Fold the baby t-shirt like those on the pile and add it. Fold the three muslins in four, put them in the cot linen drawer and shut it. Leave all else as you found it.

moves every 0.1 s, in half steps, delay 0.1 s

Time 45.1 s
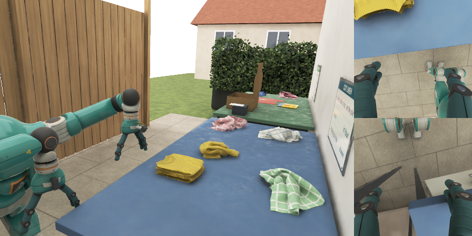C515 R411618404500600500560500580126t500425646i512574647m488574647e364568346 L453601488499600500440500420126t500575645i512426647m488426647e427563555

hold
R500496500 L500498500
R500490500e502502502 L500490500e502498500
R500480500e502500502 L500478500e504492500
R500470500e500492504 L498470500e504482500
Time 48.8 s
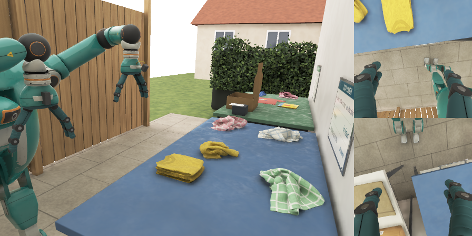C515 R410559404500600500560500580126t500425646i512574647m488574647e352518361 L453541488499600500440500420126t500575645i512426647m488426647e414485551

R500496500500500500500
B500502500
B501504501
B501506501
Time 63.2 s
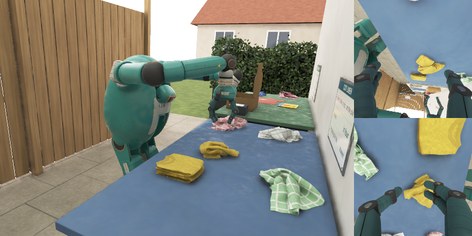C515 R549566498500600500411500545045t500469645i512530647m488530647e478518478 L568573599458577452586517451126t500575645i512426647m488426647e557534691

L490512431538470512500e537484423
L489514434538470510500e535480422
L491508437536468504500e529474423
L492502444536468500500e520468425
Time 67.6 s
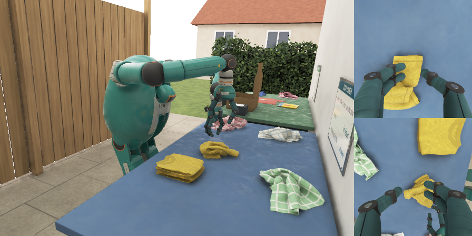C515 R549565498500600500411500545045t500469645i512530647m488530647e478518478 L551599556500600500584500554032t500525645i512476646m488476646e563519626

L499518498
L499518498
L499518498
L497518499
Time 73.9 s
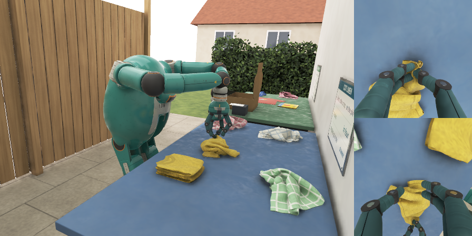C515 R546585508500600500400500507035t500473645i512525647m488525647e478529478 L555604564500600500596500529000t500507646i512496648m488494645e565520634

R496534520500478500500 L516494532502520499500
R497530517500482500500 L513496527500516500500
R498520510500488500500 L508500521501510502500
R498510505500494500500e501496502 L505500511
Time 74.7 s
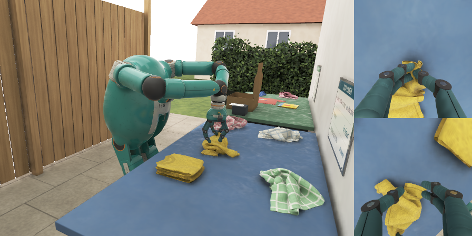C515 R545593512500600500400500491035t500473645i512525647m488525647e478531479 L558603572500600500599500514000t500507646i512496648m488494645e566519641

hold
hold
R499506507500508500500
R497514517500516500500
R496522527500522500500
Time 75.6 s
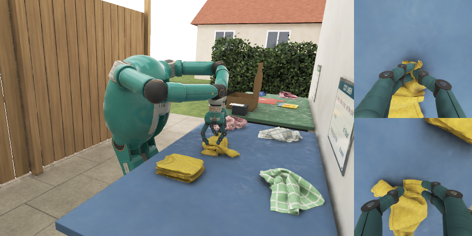C515 R544599519500600500401500513035t500473645i512525647m488525647e480535481 L558603571500600500599500514000t500507646i512496648m488494645e566519641

R499526512500526500500
R500524509500514500500
R501524506
R501522502
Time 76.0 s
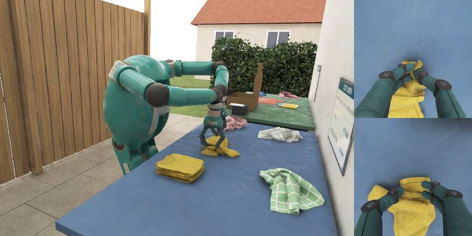C515 R543605523500600500405500532035t500473645i512525647m488525647e481539482 L558603571500600500599500514000t500507646i512496648m488494645e566519641

R501522502
R501520502
R501520502
R501514502
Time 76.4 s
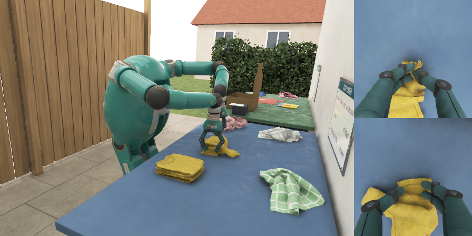C515 R544609523500600500405500532035t500473645i512525647m488525647e481541483 L558603571500600500599500514000t500507646i512496648m488494645e566519641

R500510500
hold
hold
hold
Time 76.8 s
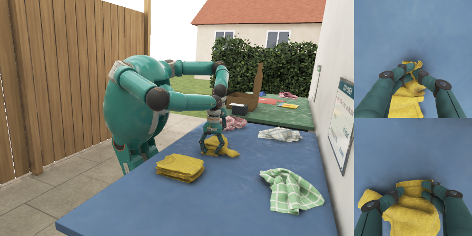C515 R544611523500600500405500532035t500473645i512525647m488525647e481543483 L558603571500600500599500514000t500507646i512496648m488494645e566519641

R500506500
R500510500500502500500
R500508500
hold
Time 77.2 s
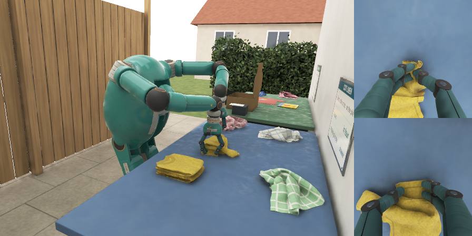C515 R544612523500600500405500532035t500473645i512525647m488525647e481543484 L558603571500600500599500514000t500507646i512496648m488494645e566519641

hold
hold
hold
hold
Ri500501500
Rm500501500
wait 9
Rt500500501
hold
Ri500501501
hold
hold
Rt500499500
hold
Rt500499499
hold
hold
hold
Ri500502500
hold
Rm500501501
hold
hold
Ri500501500
hold
hold
hold
hold
hold
hold
Rm500501500
Ri500500501
Rt500504501i500496501m500495500
Ri500495500
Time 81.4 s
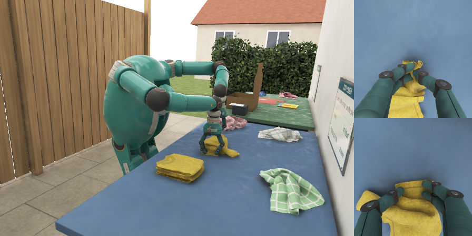C515 R544612523500600500405500532035t500473645i512526647m488525647e481543484 L558603571500600500599500514000t500507646i512496648m488494645e566519641

Rt500504500i500494500m500495500
Rt500506500i500494500m500494500
Rt500506500i500495500m500495500
Rt500505500i500495500m500495500
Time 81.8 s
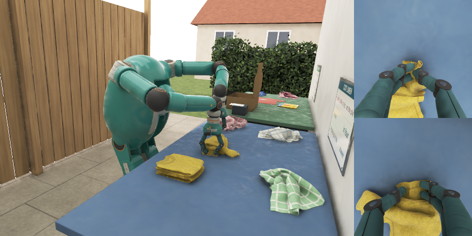C515 R544612523500600500405500532023t500479646i512519647m488519647e481543484 L558603571500600500599500514000t500507646i512496648m488494645e566519641

Rt500506500i500495500m500495500
Rt500506500i500495500m500495500
Rt500506500i500495500m500495500
Rt500506500i500495500m500495500
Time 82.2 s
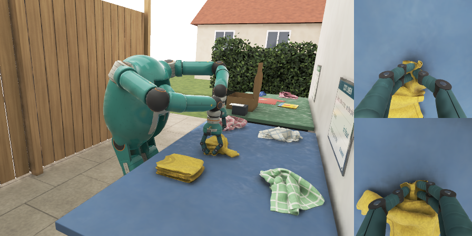C515 R544612523500600500405500532011t500486646i512514647m488514647e481543484 L558603571500600500599500514000t500507646i512496648m488494645e566519641

Rt500506500i500495500m500495500
Rt500506500i500495500m500495500
Rt500506500i500495500m500494500
Rt500506500i500495500m500494500
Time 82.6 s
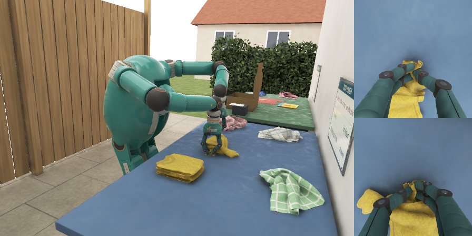C515 R544612523500600500405500532001t500491646i512509647m488509647e481543484 L558603571500600500599500514000t500507646i512496648m488494645e566519641

Rt500507499i500494499m500494499
Rt500502499i500493499m500493499
Ri500493499m500495499
Rt500510496i500494497m500493497
Rt500520490i500488493m500487493
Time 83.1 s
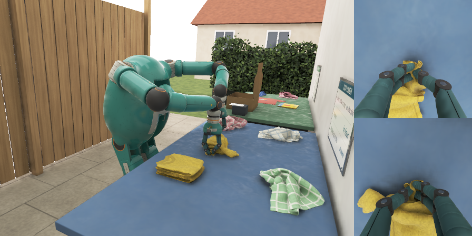C515 R544612523500600500405500532000t500493647i512506648m488506648e481543484 L558603571500600500599500514000t500507646i512496648m488494645e566519641

Rt500528484i500482489m500481489
Rt500528483i500480489m500479489
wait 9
R497490499 L504490504500506500500
R497474499 L510480511500512500500
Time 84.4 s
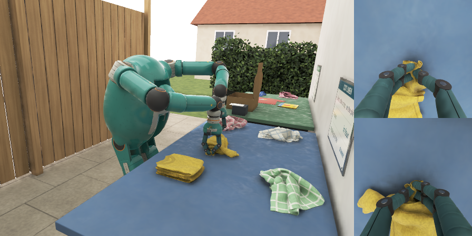C515 R544612523500600500405500532000t500494646i512506647m488506647e481543483 L558602572500600500599500513000t500507646i512496648m488494645e566518641

R500454500500502500500 L515468517500518500500
R500442500500504500500 L519460520500524500500
R499436498500504500500 L521454519502528499500
R497436499501504502500 L518452518503526501500
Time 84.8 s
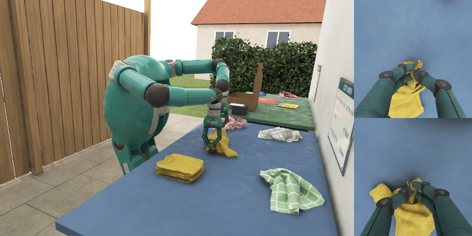C515 R543600523501600500406501534000t500494646i512506647m488506647e481537482 L562594576500600500600500496000t500507646i512496648m488494645e566514647

R499436498501504502500 L517450516501520502500
R499436498 L517450516500514500500
R499436498500502500500 L517450516500512500500
R499436498500504500500 L516448514500510500500
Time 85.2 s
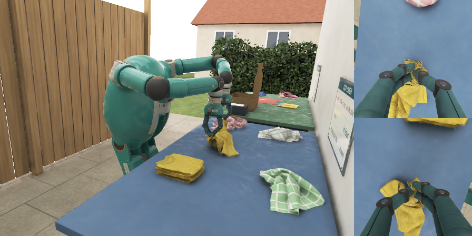C515 R543586523500600500407500536000t500494646i512506647m488506647e481530481 L566583579500600500598500483000t500507646i512496648m488494645e566508652

R499438498500504500500e502462499 L516448514503510501500
R499438498500504500500 L515446513503510501500
R499438498 L515446513500510500500
R501436497501502502500 L515444513500510500500
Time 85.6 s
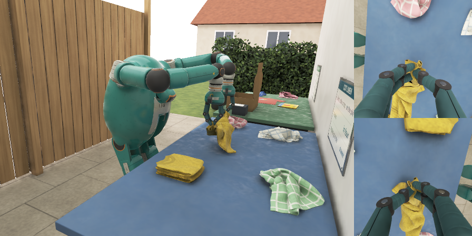C515 R543572522500600500408500539000t500494646i512506647m488506647e481522481 L570571582500600500597500475000t500507646i512496648m488494645e565503656

R501436497500504500500 L517442512500510500500
R499436498500504500500 L514442511500510500500
R498438496e500458504 L514442511500510500500
R500436496500502500500e496444504 L512440510502510499500
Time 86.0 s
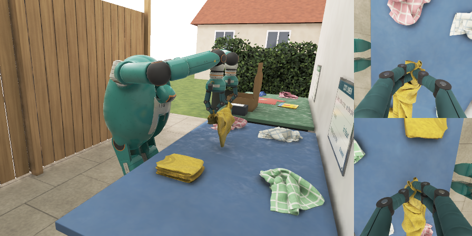C515 R543559522500600500409500541000t500494646i512506647m488506647e482517482 L573559584500600500595500468000t500507646i512496648m488494645e563499658

R500436496500504500500e496448506 L511438508502510499500
R501436497500504500500e498448510 L513436507500512500500
R501438497500504500500e495446512 L513436507501512502500
R501438497e493446513 L510438506501510502500
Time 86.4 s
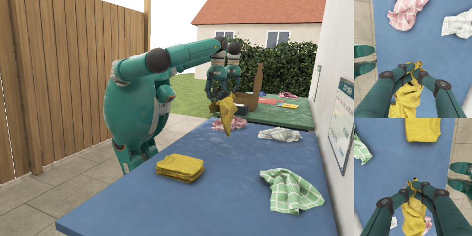C515 R543545521500600500410500543000t500494646i512506647m488506647e481506483 L575546586500600500592500460000t500507646i512496648m488494645e562494659

R499450498500502500500e492452511 L508448503500508500500
R499466498e496470509 L505464502
R501482497 L503482501502502499500
hold
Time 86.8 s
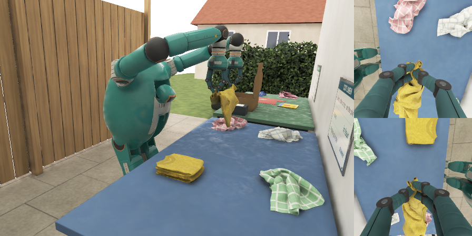C515 R543535520500600500411500545000t500494646i512506647m488506647e480496485 L577536587500600500590500456000t500507646i512496648m488494645e560490658

hold
hold
hold
hold
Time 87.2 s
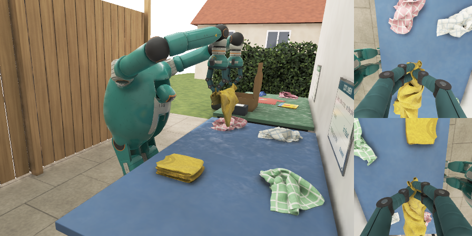C515 R543535520500600500410500545000t500494646i512506647m488506647e480496486 L577536587500600501590500455000t500507646i512496648m488494645e560490658

hold
R500500500 E500497
E500481
E500452
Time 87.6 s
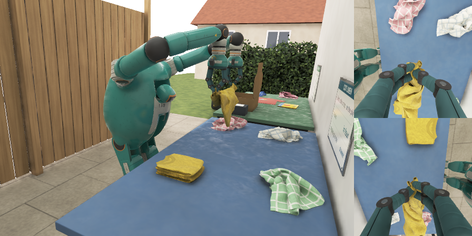C515 R543535520500600500410500545000t500494646i512506647m488506647e480496486 L577536587500600501590500456000t500507646i512496648m488494645e560490658

E500420
E500399
E500398
E500418
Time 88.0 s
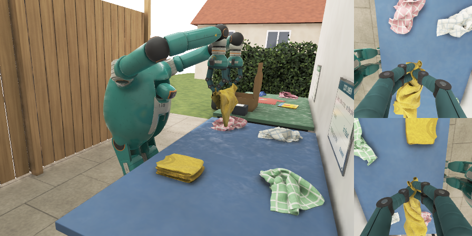C515 R543535520500600500410500545000t500494646i512506647m488506647e480496486 L577536587500600501590500456000t500507646i512496648m488494645e560490658

E500451
hold
hold
hold
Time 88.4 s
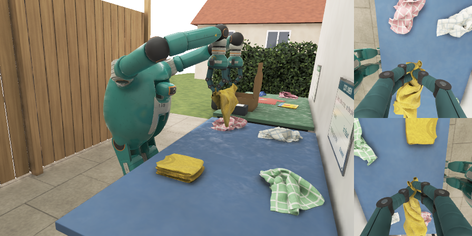C515 R543535520500600500410500545000t500494646i512506647m488506647e480496486 L577536587500600501590500456000t500507646i512496648m488494645e560490658

hold
hold
hold
hold
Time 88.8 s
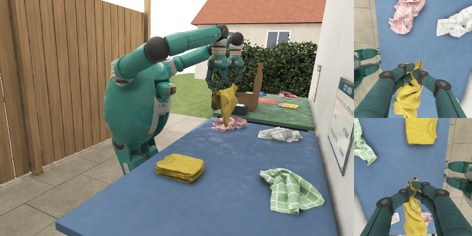C515 R543535520500600500410500545000t500494646i512506647m488506647e480496486 L577536587500600501590500456000t500507646i512496648m488494645e560490658

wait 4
R500494496 L505492502
R502486490 L512486505
R503476483e495480503 L515478508
R504472478e492470506 L519472511
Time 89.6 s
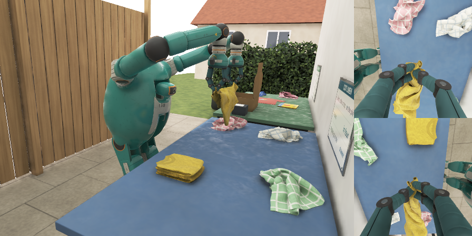C515 R544533519500600500410500545000t500494646i512506647m488506647e479494486 L579534588500600501590500455000t500507646i512496648m488494645e560489658

R505470475e492476506 L521470510
R504468478e495482507 L521468510
R504478482e498488505 L517478507
R503484487e497488504 L512484505
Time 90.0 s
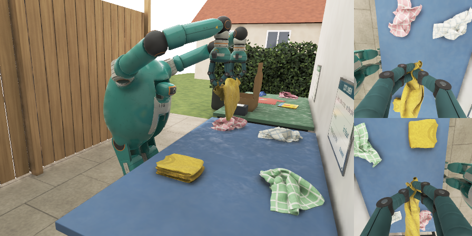C515 R545527514500600500411500545000t500494646i512506647m488506647e478490487 L583528590500600500590500455000t500507646i512496648m488494645e559487657

R501492493e496492502 L506492504
hold
hold
hold
